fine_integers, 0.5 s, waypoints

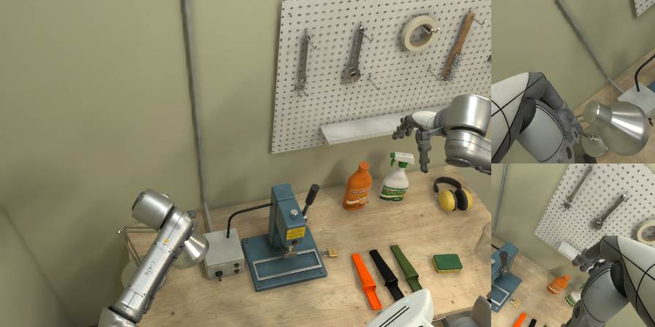R 497 -202 740, 0 0 -100, 100 0 0, 104, tips 9 -10 133, 25 112 135, 7 113 135, -11 113 131. L 569 428 524, -4 2 -100, -100 5 4, 0, tips 23 -48 87, 19 -52 135, 7 -47 80, -11 -43 71. Camera -194 399 1560, 66 -17 -73, -24 -97 1
49715,-20156,74016,-22211,-22196,22,10370,876,-994,13308,2491,11222,13493,654,11266,13535,-1140,11305,13136,56869,42782,52379,21471,-22671,-692,0,2251,-4772,8660,1886,-5181,13459,663,-4698,7996,-1054,-4332,7122

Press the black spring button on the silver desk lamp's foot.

49716,-20148,73982,-22210,-22202,9,10370,876,-993,13308,2491,11222,13493,654,11266,13535,-1140,11305,13136,58287,52552,35399,20637,-24035,-345,0,2258,-4763,8653,1796,-5239,13536,661,-4697,7986,-1056,-4333,7114
